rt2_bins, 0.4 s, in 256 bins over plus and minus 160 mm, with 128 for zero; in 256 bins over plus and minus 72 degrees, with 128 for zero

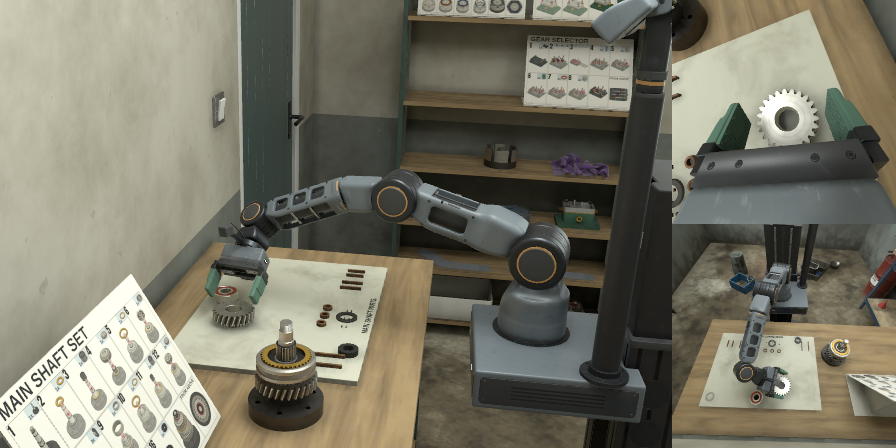R 698 17 82, 14 78 -61, 98 -18 0, 94. Base. Camera 269 1510 793, 13 -93 -34, -99 -15 2

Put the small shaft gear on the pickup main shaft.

0 127 130 118 128 128 128 0 128 128 128
